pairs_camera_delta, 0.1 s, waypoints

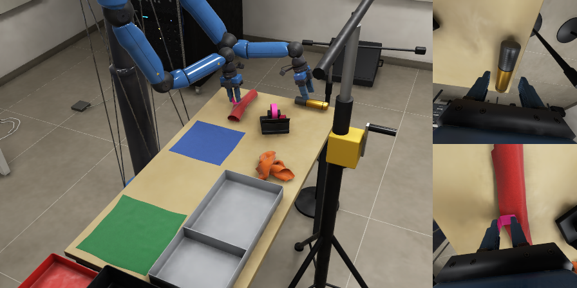R 89 -216 2125, 20 82 53, 86 11 -49, 26. L 431 -237 2086, 36 83 43, 47 -56 68, 62. Base. Camera 1165, -6 -80 -60

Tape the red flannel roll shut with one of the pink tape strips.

R: position x=+0 y=+2 z=+1 rotation rx=+0.1 ry=-0.2 rz=+0.1 | L: position x=+0 y=-1 z=+0
